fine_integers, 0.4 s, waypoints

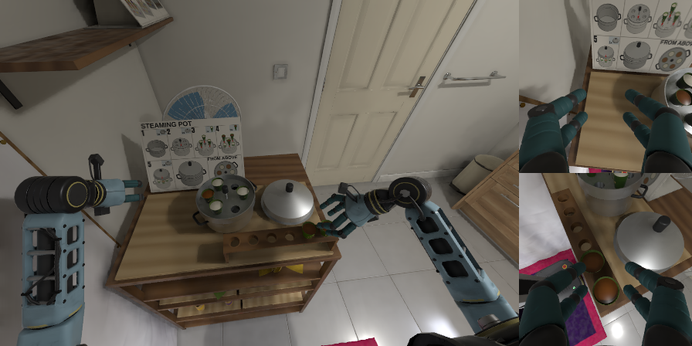R 412 -271 162, 31 53 -79, 87 -50 0, 52, tips 19 -34 131, 19 34 131, -19 34 131, -19 -34 131. L 558 292 234, 67 1 -74, 1 -100 0, 51, tips 18 34 131, 19 -34 131, -19 -34 131, -19 34 131. Base. Camera 134 -16 652, 71 -13 -69, -18 -98 0
41249,-27095,16237,-23362,-13505,-8019,5172,1857,-3385,13077,1857,3407,13079,-1857,3410,13079,-1857,-3411,13078,55774,29164,23390,-29259,-92,-11275,5145,1841,3394,13115,1857,-3372,13096,-1857,-3397,13106,-1857,3388,13103,0,0,0

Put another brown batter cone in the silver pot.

41226,-27115,14087,-23358,-13500,-8018,4956,1857,-3144,13078,1857,3175,13080,-1857,3177,13080,-1857,-3177,13080,55767,29147,23397,-29258,-90,-11272,5225,1841,3444,13116,1857,-3407,13099,-1857,-3433,13109,-1857,3426,13106,3,6,1
